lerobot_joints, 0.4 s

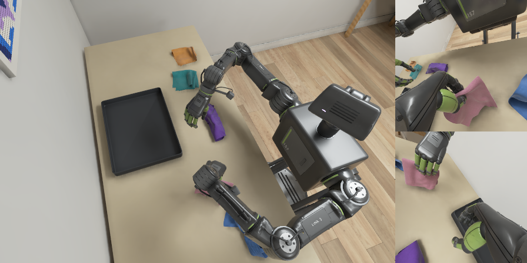R joints 114 78 -90 120 98 -72 15, 411 -283 950, -1 0 -100, 87 49 0, 40, tips 15 19 124, 21 74 125, 4 74 125, -12 75 122, -27 77 110. L joints 96 14 -80 76 121 -93 -71, 433 -14 906, 10 8 -99, 73 67 12, 0, tips 17 -44 122, 21 -60 125, 4 -59 125, -13 -56 122, -27 -57 110. Torso joints 257. Base. Camera 618 275 1835, -18 -49 -85, -94 33 0
{"right_j1.pos": 114.1, "right_j2.pos": 78.5, "right_j3.pos": -89.6, "right_j4.pos": 120.0, "right_j5.pos": 97.8, "right_j6.pos": -72.5, "right_j7.pos": 14.8, "right_grip.pos": 41, "right_thumb_x.pos": 14.6, "right_thumb_y.pos": 19.4, "right_thumb_z.pos": 124.3, "right_index_x.pos": 21.2, "right_index_y.pos": 74.0, "right_index_z.pos": 125.0, "right_middle_x.pos": 3.7, "right_middle_y.pos": 74.3, "right_middle_z.pos": 125.2, "right_ring_x.pos": -12.5, "right_ring_y.pos": 75.1, "right_ring_z.pos": 121.7, "right_little_x.pos": -27.1, "right_little_y.pos": 77.0, "right_little_z.pos": 109.6, "left_j1.pos": 95.8, "left_j2.pos": 13.8, "left_j3.pos": -80.1, "left_j4.pos": 75.7, "left_j5.pos": 121.4, "left_j6.pos": -93.0, "left_j7.pos": -71.2, "left_grip.pos": 0, "left_thumb_x.pos": 16.8, "left_thumb_y.pos": -44.4, "left_thumb_z.pos": 121.8, "left_index_x.pos": 20.9, "left_index_y.pos": -59.8, "left_index_z.pos": 125.2, "left_middle_x.pos": 4.3, "left_middle_y.pos": -59.2, "left_middle_z.pos": 124.5, "left_ring_x.pos": -12.5, "left_ring_y.pos": -55.9, "left_ring_z.pos": 122.2, "left_little_x.pos": -27.3, "left_little_y.pos": -56.9, "left_little_z.pos": 109.6, "t1.pos": 257.5, "forward.pos": 0.0, "left.pos": 0.0, "turn_left.pos": 0.0}

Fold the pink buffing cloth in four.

{"right_j1.pos": 114.2, "right_j2.pos": 78.4, "right_j3.pos": -89.5, "right_j4.pos": 120.0, "right_j5.pos": 97.8, "right_j6.pos": -72.6, "right_j7.pos": 14.8, "right_grip.pos": 41, "right_thumb_x.pos": 14.7, "right_thumb_y.pos": 19.1, "right_thumb_z.pos": 124.3, "right_index_x.pos": 21.2, "right_index_y.pos": 74.1, "right_index_z.pos": 125.0, "right_middle_x.pos": 3.8, "right_middle_y.pos": 74.4, "right_middle_z.pos": 125.1, "right_ring_x.pos": -12.4, "right_ring_y.pos": 75.1, "right_ring_z.pos": 121.6, "right_little_x.pos": -27.2, "right_little_y.pos": 77.2, "right_little_z.pos": 109.6, "left_j1.pos": 97.5, "left_j2.pos": 11.6, "left_j3.pos": -82.9, "left_j4.pos": 82.7, "left_j5.pos": 119.6, "left_j6.pos": -87.8, "left_j7.pos": -64.1, "left_grip.pos": 0, "left_thumb_x.pos": 16.9, "left_thumb_y.pos": -56.3, "left_thumb_z.pos": 116.8, "left_index_x.pos": 20.5, "left_index_y.pos": -49.2, "left_index_z.pos": 121.5, "left_middle_x.pos": 4.2, "left_middle_y.pos": -57.1, "left_middle_z.pos": 123.4, "left_ring_x.pos": -12.4, "left_ring_y.pos": -55.7, "left_ring_z.pos": 121.7, "left_little_x.pos": -27.2, "left_little_y.pos": -56.9, "left_little_z.pos": 109.6, "t1.pos": 256.8, "forward.pos": 0.1, "left.pos": 0.0, "turn_left.pos": 0.0}
